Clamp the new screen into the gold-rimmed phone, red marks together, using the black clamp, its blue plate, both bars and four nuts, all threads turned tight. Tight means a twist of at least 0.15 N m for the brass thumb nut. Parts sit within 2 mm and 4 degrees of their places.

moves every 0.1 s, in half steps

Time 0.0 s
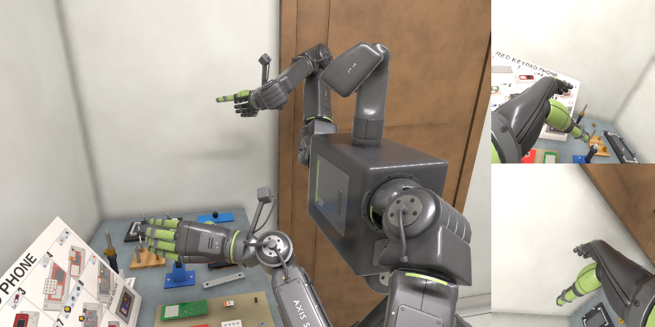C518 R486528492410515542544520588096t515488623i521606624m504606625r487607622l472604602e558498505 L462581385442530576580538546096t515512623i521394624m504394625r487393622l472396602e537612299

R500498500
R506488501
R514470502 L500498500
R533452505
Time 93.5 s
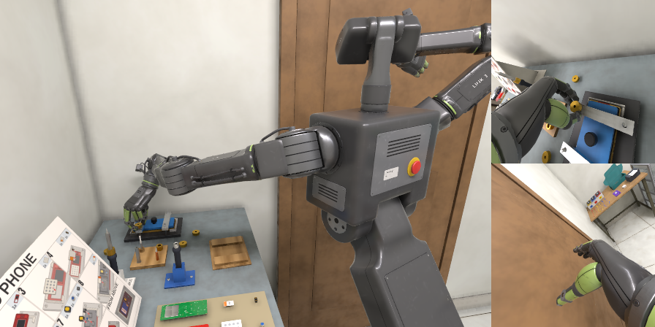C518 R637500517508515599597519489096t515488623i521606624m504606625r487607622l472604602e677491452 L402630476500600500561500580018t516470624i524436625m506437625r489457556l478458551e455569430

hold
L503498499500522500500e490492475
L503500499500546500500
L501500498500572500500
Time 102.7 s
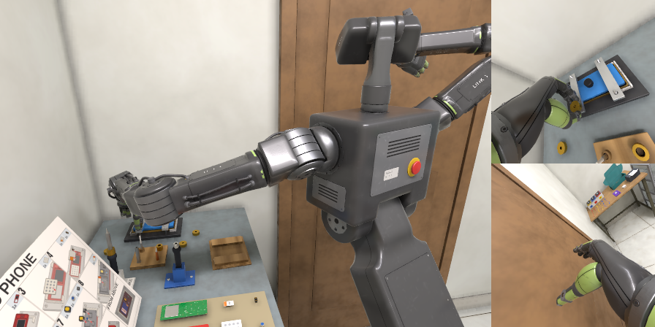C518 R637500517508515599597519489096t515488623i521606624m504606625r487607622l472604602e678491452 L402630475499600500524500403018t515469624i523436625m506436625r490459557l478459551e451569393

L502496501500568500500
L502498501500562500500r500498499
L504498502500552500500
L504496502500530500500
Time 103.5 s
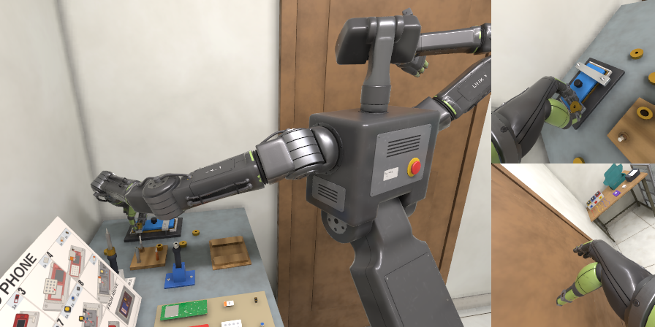C518 R636500517508515599597519489096t515488623i521606624m504606625r487607622l472604602e678491452 L402630475499600500481500402018t515470624i523436625m506437625r490457556l478458550e451572406

L503498499499458502500t500497500i500501500m500501500
L503496499501442503500t500501500i500498500m500499500
L501498498502434501500t501503500i499496500m500497500
L501498498502432501500t501505500i500495500m500495500
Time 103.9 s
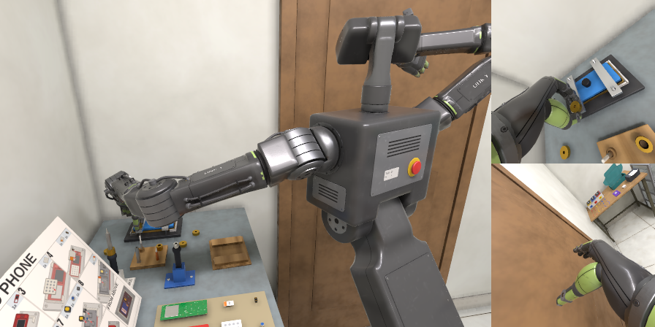C518 R637500517508515599597519489096t515488623i521606624m504606625r487607622l472604602e678491452 L402630475498600500526500403024t514473624i523433625m506434625r490457556l478458550e452570394

L503498499500432500500
L504498502500432500500m500498500r500501501l500501501
L503498504500432500500m500499500r500501502l501503503e504510495
L503498504502424501500t500501500r500502506l500501504e509536509
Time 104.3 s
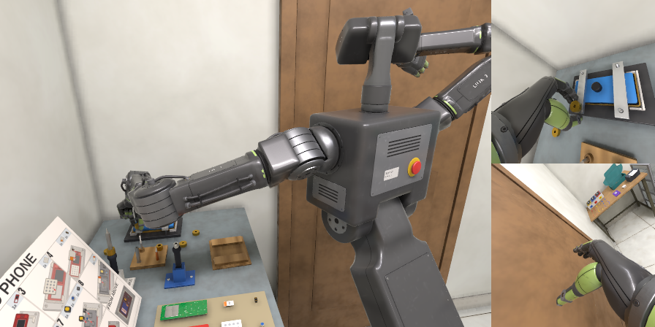C518 R637499517508515599597519489096t515488623i521606624m504606625r487607622l472604602e677491452 L402630475499600499569500428030t514476624i524430625m506430625r490458558l478460552e452568390

L502498501502414501500r500501504l500501503
L500498500500406500500r500503504l501500505
L499496502500400500500i500499500r500502504
L501496503500396500500l501500504
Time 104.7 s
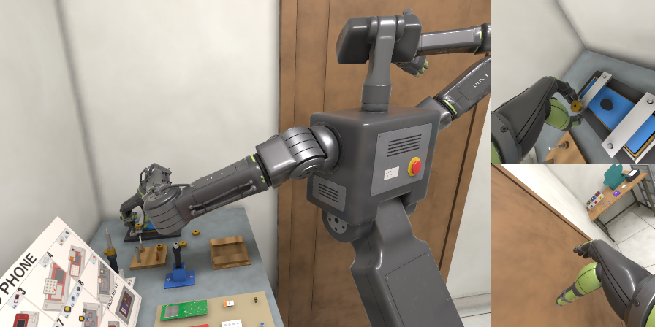C518 R637500517508515599597519489096t515488623i521606624m504606625r487607622l472604602e677491452 L402630475499600500600501490031t514476624i524430625m506430625r490461564l479461558e454577398

L501498503499396502500t501499500i500502500m500501500r500499503
L502498501497398501500t501495500
L504498502498396499500t500498500i500501500
L504498502498412499500t500495500i500505500m500505500
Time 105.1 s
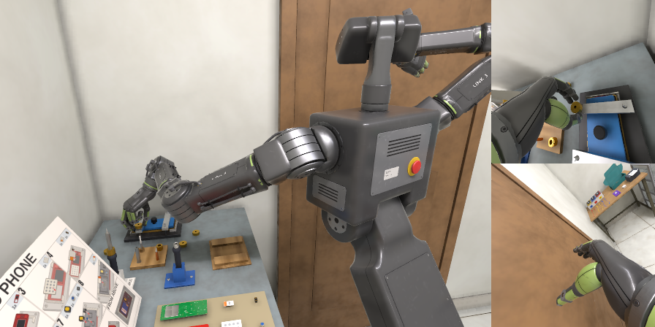C518 R637500517508515599597519489096t515488623i521606624m504606625r487607622l472604602e677491452 L402630475499600500579500561027t515473624i524432625m506431625r490460566l479461560e457582420

L504498502498434499500t500495500i500505500
L503496499500476500500t500495500i500505500m500505500
L503496499500520500500t500501500i500501500m500505500
L502498496500560500500t501496499i499503499m500502499
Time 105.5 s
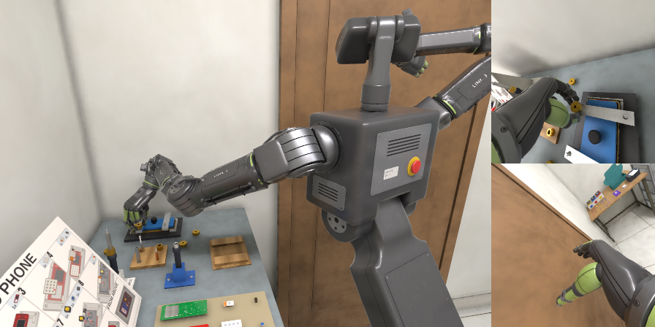C518 R637500517508515599597519489096t515488623i521606624m504606625r487607622l472604602e677491452 L402630475499600500575501566021t515472625i524435626m506436626r490460566l479461560e459582427

L501498498500586500500t501489497i499506498m500503498r500500498l500500498e478500401
L503498499498600499500t501484495i499508497m500505497r500500497
L503498499498602499500i499507498r500500497l501500497
L501498498501602498500r500500497
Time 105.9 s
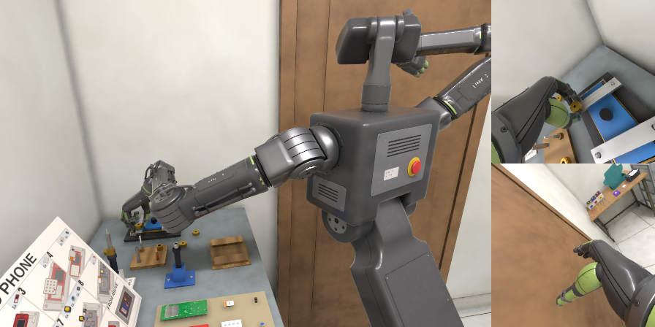C518 R637500517508515599597519489096t515488623i521606624m504606625r487607622l472604602e677491452 L402630475499600499600501499018t516469624i524436625m507436625r490460563l479461557e455581406

L501498498501602498500i499508498m499506498r500500497l501500498
L501498498500598500500t499487496r500500497l500500498
L500498500500588500500e493460453
L500498500501582498500m500506498r500499497l500500498
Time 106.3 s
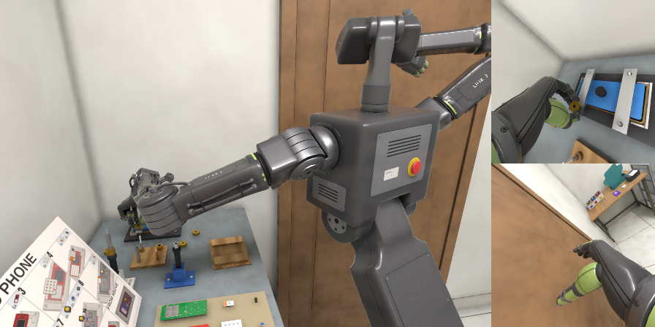C518 R637500517508515599597519489096t515488623i521606624m504606625r487607622l472604602e677491452 L402630475498600499576500434018t515469624i524436625m506436625r490460560l479461555e453573392

L500498500501576498500
L500496500502572501500l500499498
L500496500502572501500r499499498l500499498
L498498499500572500500
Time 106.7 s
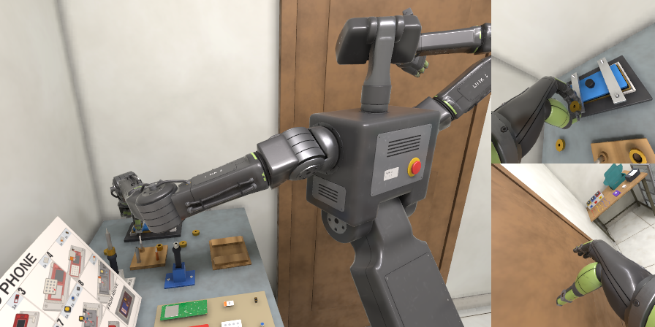C518 R636500517508515599597519489096t515488623i521606624m504606625r487607622l472604602e677491452 L402630475498600500531501405018t515469624i524436625m506436625r490459557l479460552e453572391

L500498500498572499500
L500496500500568500500r500498499l500499499
L499496502500560500500
Lt500494498i499504499m500503499r500499500
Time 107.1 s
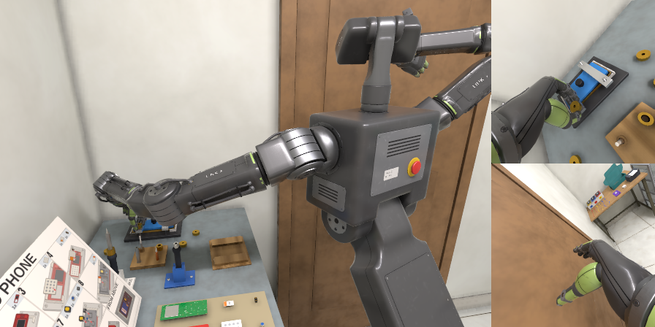C518 R636500517508515599597519489096t515488623i521606624m504606625r487607622l472604602e677491452 L401630475499600500489500401018t515469624i524436625m506436625r490457556l478459551e452574403

L502496501499488502500t500499500i500500501m500499500r500501500l500501501
L503498499499454502500t500501500i500497500m500497500
L501498498500436500500t500503500i500495500m500495500r500501500
L503498499500430500500t500505500i500495499m500495500r500501502l501500502e499476445
